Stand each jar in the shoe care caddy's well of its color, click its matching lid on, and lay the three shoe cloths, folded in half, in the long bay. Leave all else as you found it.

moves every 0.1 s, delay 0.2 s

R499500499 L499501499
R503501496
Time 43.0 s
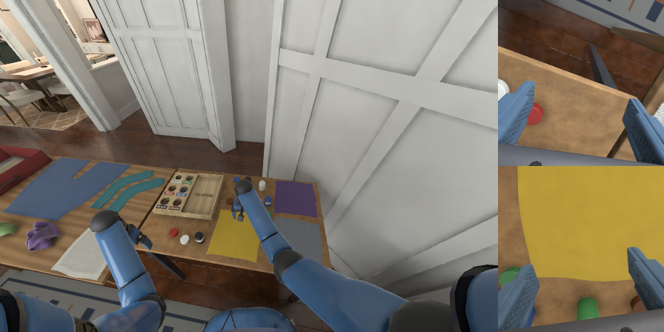C545 R490698356500600500400500497094e523646284 L375690316500600500400500497094e421657257

R509501493
R516500488
R524500482
R531500477
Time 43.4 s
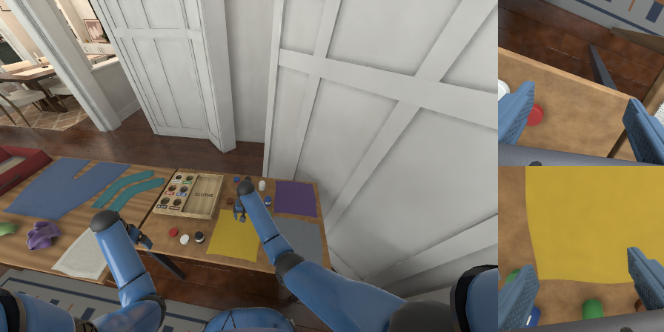C545 R492698355500600500400500497094e524648283 L374690317499600500400499497094e421657258

R536500473
R539499471
R539499470
R539500471
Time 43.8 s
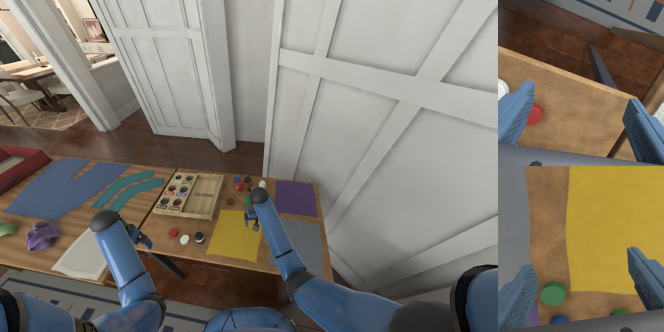C545 R505698345500600500400500497094e532654271 L375690316500600500400500497094e421657257

R538500472
R538500472
R539500471
R539500471
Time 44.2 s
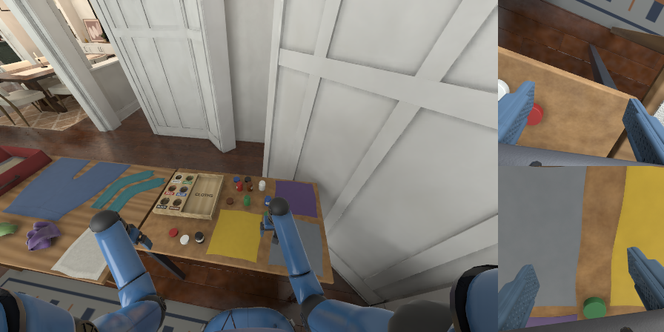C545 R525697331499600500400499497094e540659257 L375690316500600500400500497094e421657257

R539500471
R539500471
R538500472
R535500474
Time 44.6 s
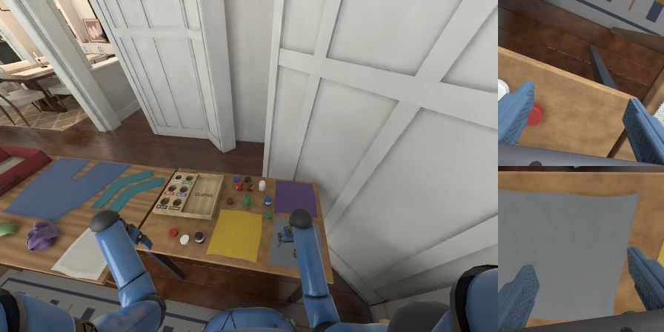C545 R540697320499600500400499497094e545660242 L374690316500600500400500497094e421657257

R532500476
R525500481
R518500487500500499500
R510500492
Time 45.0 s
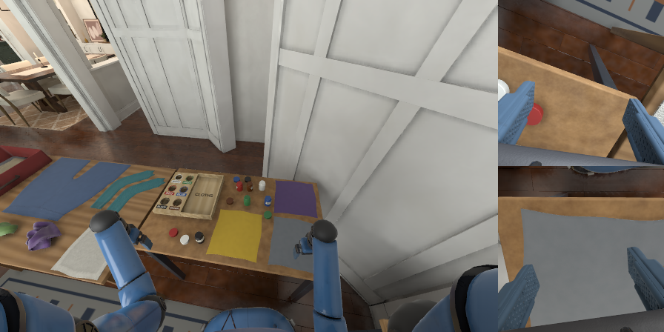C545 R556696308499600500400499497094e544660231 L374690316500600500400500497094e421657257

hold
hold
hold
hold
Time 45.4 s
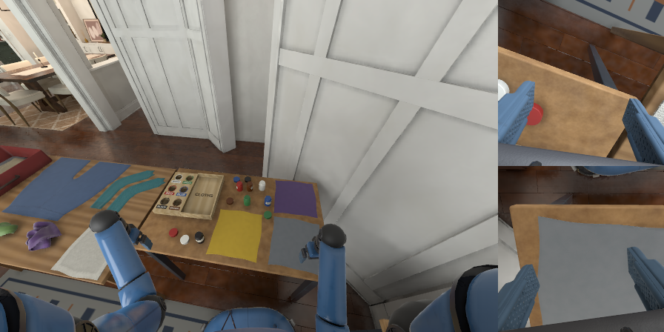C545 R562696304500600500400500497094e542660228 L374690316499600500400499497094e421657257

hold
R498501499
hold
R498501499
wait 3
B504502496
B510505491
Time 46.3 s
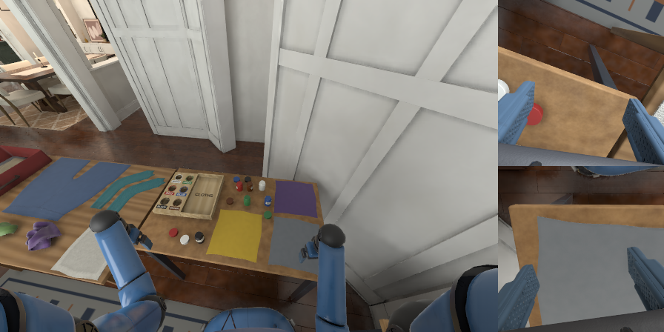C545 R561696304500600500400500497094e542660228 L375690316499600500400499497094e421657257

B516508485
B522510480
B528511476
B532512473
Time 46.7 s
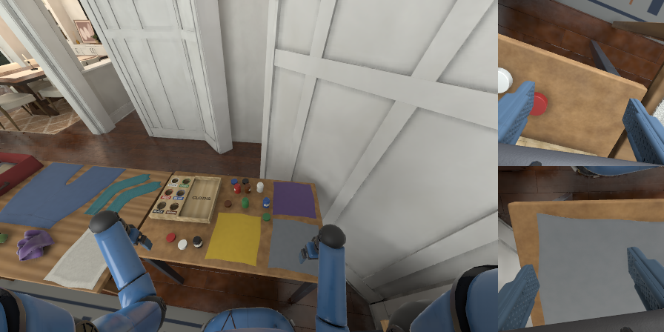C545 R561696304500600500400500497094e542660227 L374690316499600500400499497094e421657254

B534513470
B536514467
B538515466
B538516466
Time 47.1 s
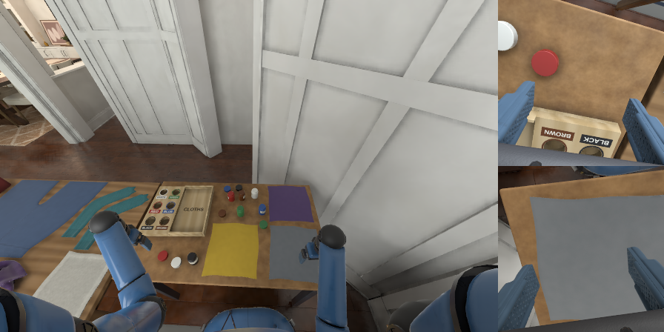C545 R562696303500600500400500497094e542660227 L375690315500600500400500497094e421657256

B537516466
B535515468
B532515472
B527512475
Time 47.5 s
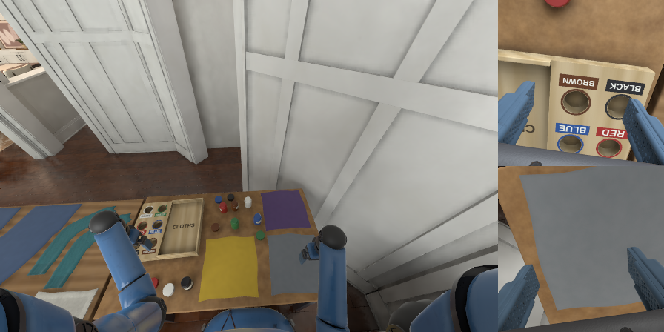C545 R563696302500600500400500497094e544659225 L376690315500600500400500497094e423657254

B522509478
B517506483
B512504489
hold
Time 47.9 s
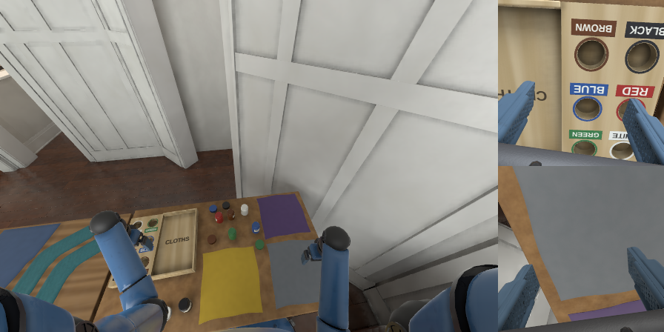C545 R565696301500600500400500498094e545659223 L378689313499600500400499497094e426657250

hold
hold
hold
hold
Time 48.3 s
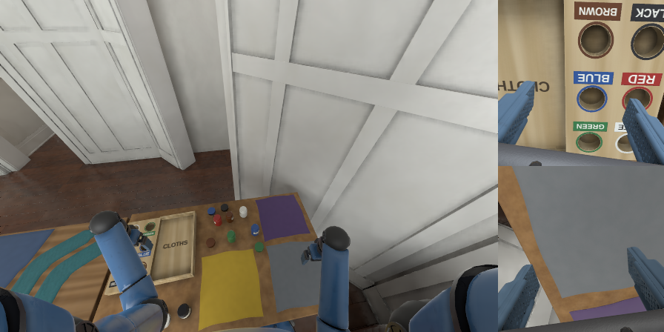C545 R566696300500600500400500497094e547659222 L379690312500600500400500497094e428657251

hold
hold
hold
hold
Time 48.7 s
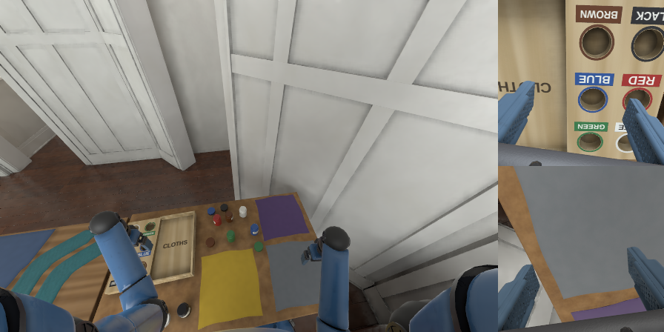C545 R565696301500600500400500497094e545659223 L378690313499600500400499497094e426657251

hold
L507500500500500500472
L514501502
L521503504500499500500
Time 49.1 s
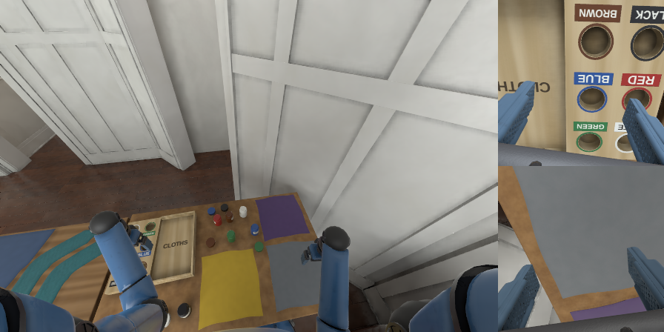C545 R566696301500600500400500497094e546659224 L379690313500600500400500497094e427657252

L527503505
L535503506501499500500
L541503508501498500500
L544503508
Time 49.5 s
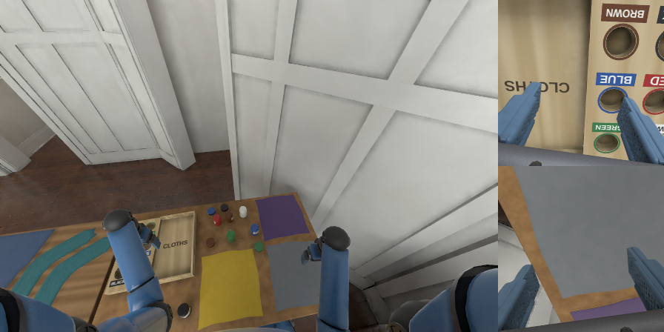C545 R566696301500600500400500497094e546659223 L387690315499600500400499496082e431658249

L545502509500498499500
L545503509500498499500
L544502509
L545502508500499499500
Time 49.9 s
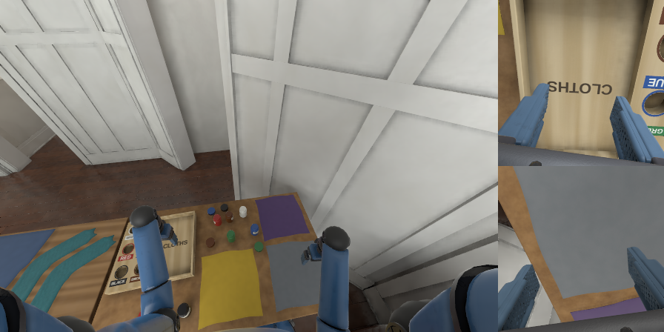C545 R565696301500600500400500497094e546659223 L406691319499600500400499493066e436659246

L546502508500498499500
L545503508
L545503509500498500500
L545503510
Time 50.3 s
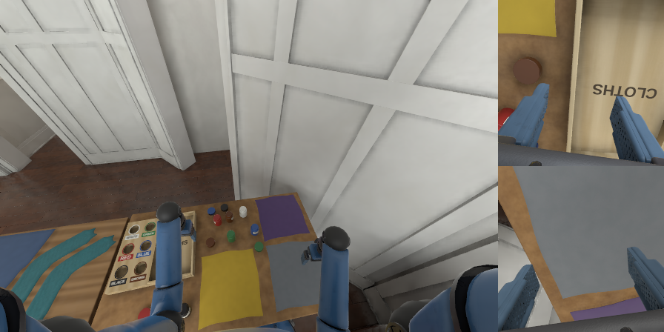C545 R566696301500600500400500497094e546659223 L426692323499600500400499491066e440659245

L545502510500498499500
L545502509
L545503509501498499500
L544503509
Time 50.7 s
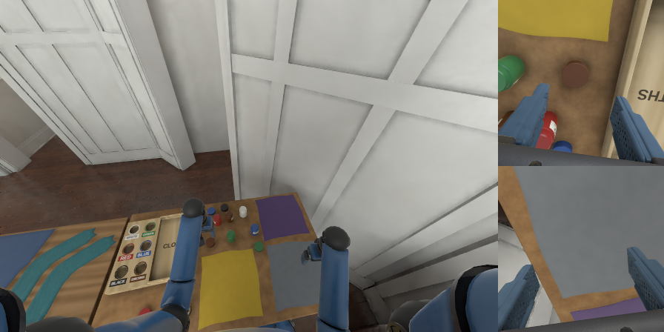C545 R566696301500600500400500497094e546659223 L446693327499600500401499488066e442659248

L542502509500499499500
L537502507500499499500
L530502506500499500500
L522501504501499500500
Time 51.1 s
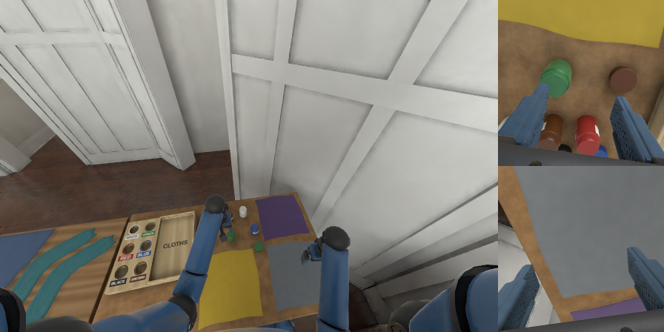C545 R566696301500600500400500497094e546659223 L466694331500600500401500486066e447658254

L516501502
L508501500
L502500499
L500500499
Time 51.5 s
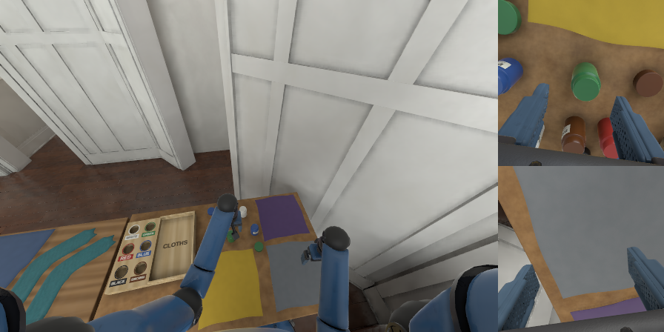C545 R565696301500600500400500497094e546659223 L476695334499600500401499485066e450656258

hold
L499502499500500500494
L497507500
L495513501
L494520501
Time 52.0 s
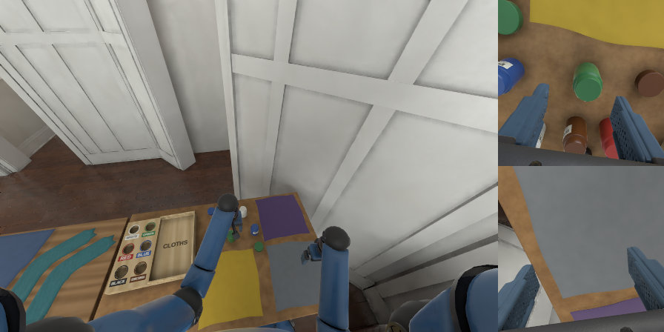C545 R566696301500600500400500497094e546659223 L477695334500600501401500485066e450656258

L495524501500500499500
L496525501
L498525500500500500500
L499522499
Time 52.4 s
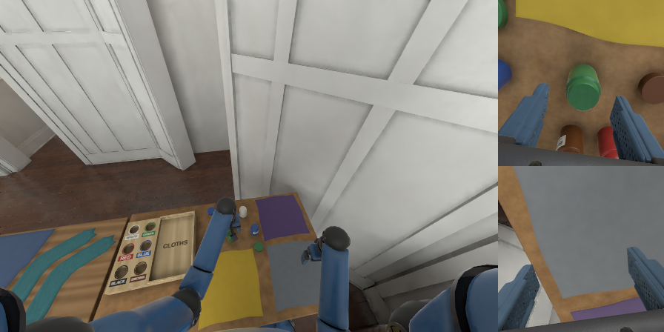C545 R566696301500600500400500497094e546659223 L475704335500600500401500485066e449657257

L500517498
L500509498500499500500
hold
hold
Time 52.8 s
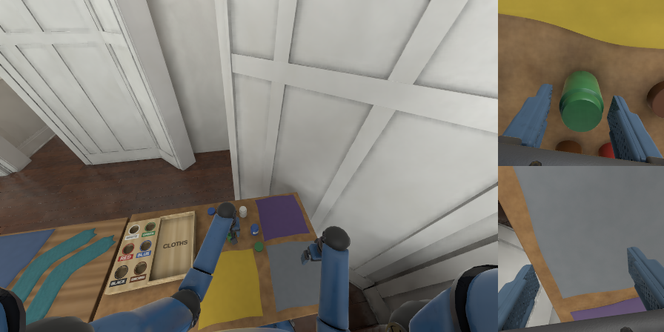C545 R565696301500600500400500497094e546659223 L474713335500600499401500485060e449657256

L500500499500500500494
hold
hold
hold
L500501499500501500494
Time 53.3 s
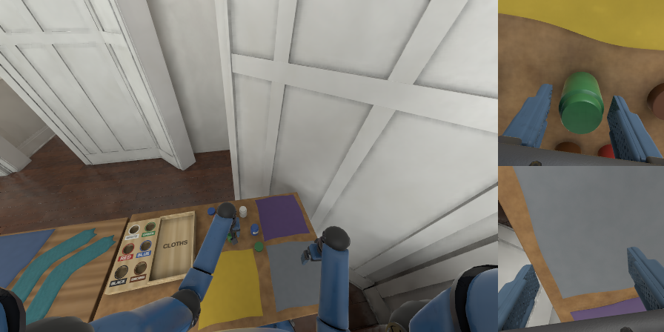C545 R566696301500600500400500497094e546659223 L474713335500600499401500484054e449657257

hold
L500500499500500500494
hold
L501500498501500500494
